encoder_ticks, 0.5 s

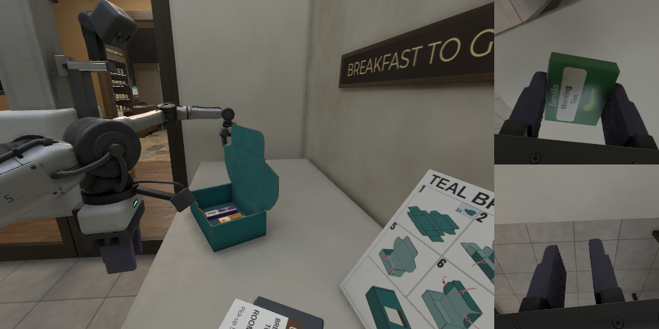R joints 136 96 -115 132 101 -108 39, 297 -439 171, -1 0 -100, 0 -100 0, 26. L joints 106 59 -111 65 101 -87 56, 577 542 121, 0 0 -100, 77 -63 0, 54. Torso joints 198. Base. Camera 429 -761 408, 18 94 -30, 98 -20 -2
3594,3136,735,3552,3195,820,2496,26,3253,2715,788,2790,3192,1059,2680,54,198,0,0,2048

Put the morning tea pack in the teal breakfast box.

3594,3135,734,3551,3194,821,2495,26,3253,2712,788,2785,3192,1057,2679,44,198,2,0,2047
